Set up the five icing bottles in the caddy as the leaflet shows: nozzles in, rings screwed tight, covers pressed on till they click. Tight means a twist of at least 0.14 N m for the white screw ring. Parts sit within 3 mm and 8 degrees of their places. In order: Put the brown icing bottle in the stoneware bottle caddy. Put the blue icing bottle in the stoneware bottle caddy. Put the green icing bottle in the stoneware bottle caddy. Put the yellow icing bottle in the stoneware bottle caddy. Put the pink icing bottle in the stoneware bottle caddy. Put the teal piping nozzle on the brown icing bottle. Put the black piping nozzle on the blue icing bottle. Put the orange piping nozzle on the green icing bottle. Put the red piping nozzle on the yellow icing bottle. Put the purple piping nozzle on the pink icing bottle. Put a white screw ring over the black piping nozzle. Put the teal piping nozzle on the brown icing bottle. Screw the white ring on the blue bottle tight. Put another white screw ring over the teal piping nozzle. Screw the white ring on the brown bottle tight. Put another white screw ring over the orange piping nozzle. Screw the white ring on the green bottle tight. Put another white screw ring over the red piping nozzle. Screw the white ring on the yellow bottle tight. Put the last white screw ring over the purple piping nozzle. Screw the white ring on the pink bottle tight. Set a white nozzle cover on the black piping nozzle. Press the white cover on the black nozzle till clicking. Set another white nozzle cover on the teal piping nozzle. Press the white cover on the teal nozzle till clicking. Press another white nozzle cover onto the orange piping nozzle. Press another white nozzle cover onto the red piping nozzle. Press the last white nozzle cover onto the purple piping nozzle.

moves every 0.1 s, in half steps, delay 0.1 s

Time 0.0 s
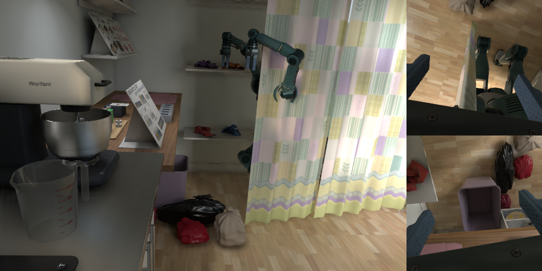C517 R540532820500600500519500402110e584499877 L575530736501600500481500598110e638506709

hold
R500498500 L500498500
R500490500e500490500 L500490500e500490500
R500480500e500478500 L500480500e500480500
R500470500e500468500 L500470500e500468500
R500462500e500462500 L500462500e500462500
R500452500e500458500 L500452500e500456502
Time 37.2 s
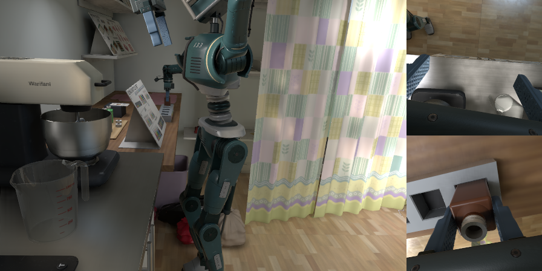C517 R439594770500600500495500600043e484526711 L475497441532595498492500400110e525449477

R500510500
R500510500
R499508498
R497506499
R500502500
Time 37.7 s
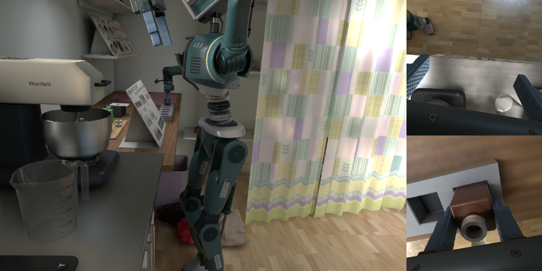C517 R439597770500600500495500600043e483527711 L475497441532595498492500400110e525449477

R500502500
hold
hold
R500500500500500500510
R500498500
R500482500
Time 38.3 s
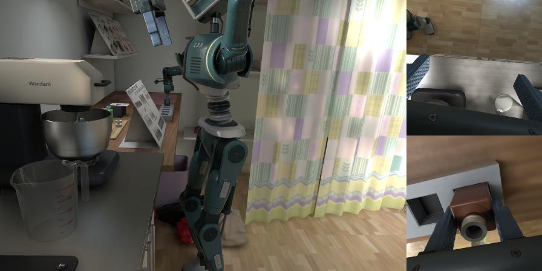C517 R439597770500600500495500600046e483527711 L475497441532595498492500400110e525449477

R502462499
R499442498e519484504
R495432491
R480440471500502500500
R466454447499504503500
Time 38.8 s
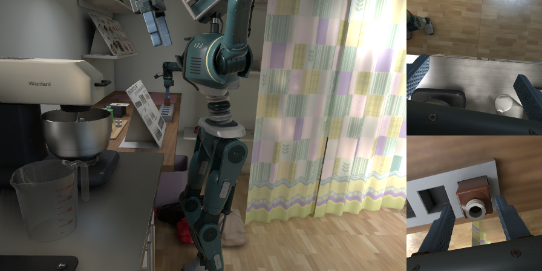C517 R438586769500600500495500600053e486524712 L475497441532595498492500400110e525450477

R452468426500506504500
R443478415500508504500e514512497
R439484410499508503500
R437490409498508505500
R437492409498508505500e487504501
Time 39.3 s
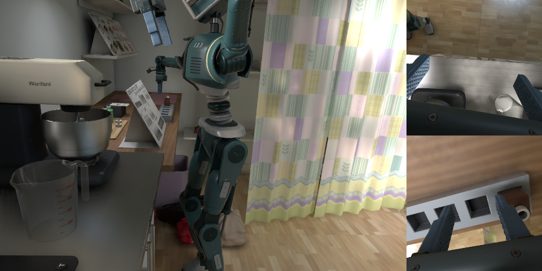C517 R426578751497600501501499600053e491524712 L475497441532595498492500400110e525449477

R439494408498506505500e478508500
R437496409500506504500e472504500
R437498409500508504509
R439500410500508504500
R439498410498506505500e458490501
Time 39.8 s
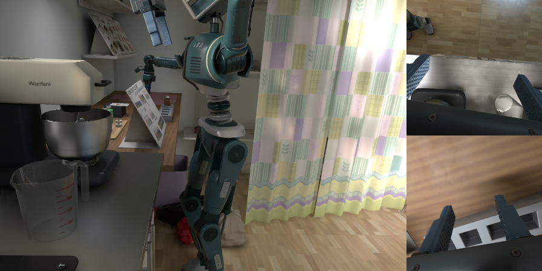C517 R409576727493600501508499600054e486524712 L475497441532595498492500400110e525449477

R439500408498506505500e451488500
R437500411500508504500e444480498
R439502410500508504500e438472496
R439502410500508504500e433460494
R439502410500508504500e425450488
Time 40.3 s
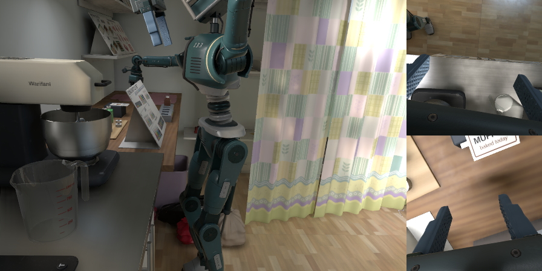C517 R392576703489599502514500599062e472519712 L475497441532595498492500400110e525449477

R439504410500506504500e419448484
R439504410500506504500
R439504408500508504500
R437502411500508504500
R438506412500506504500
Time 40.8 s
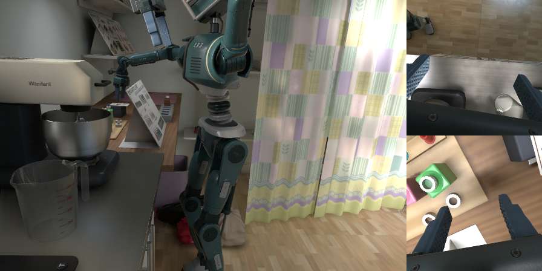C517 R375577680486599503521500598062e451507706 L475497441532595498492500400110e525449477

R440506412500506504500
R437506409502508506500
R437504411502508506500
R440506412501506504500
R440506412500506504500
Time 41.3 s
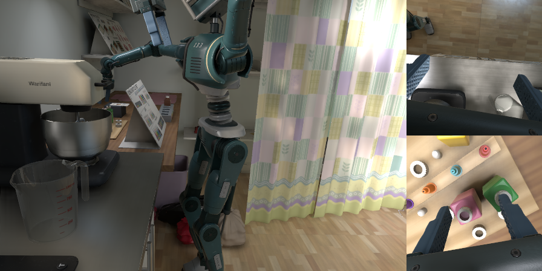C517 R359579656482598506528500596062e430502690 L475497441532595498492500400110e525449477

R437506411500508506500
R437506411502508506500
R437506411502506506500
R441506414501506504500
R443506419501506504500
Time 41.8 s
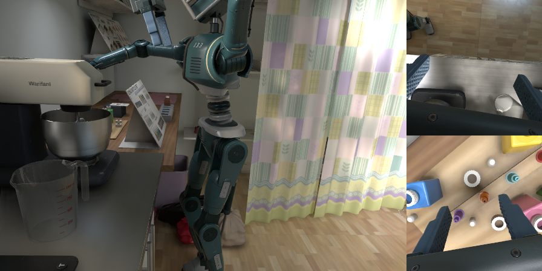C517 R342581633479597508534500594062e414504667 L475497441532595498492500400110e525449477

R449506430500506504500
R459506443500504506500
R470504460501504504500
R480500476
hold
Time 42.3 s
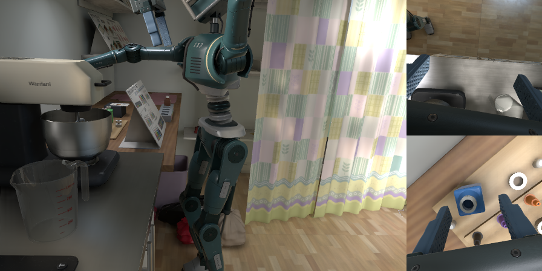C517 R330582616477597510539500592062e408510644 L475497441532595498492500400110e525449477

R497500497
hold
hold
R504518500
R506538500501502502500
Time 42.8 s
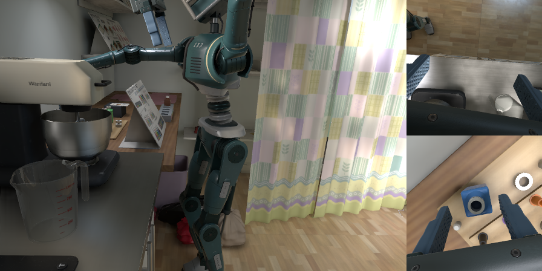C517 R329582614476597510539500592062e408511641 L475497441532595498492500400110e525449477

R504558500
R500562500
R500554500
R500536500
R500518500
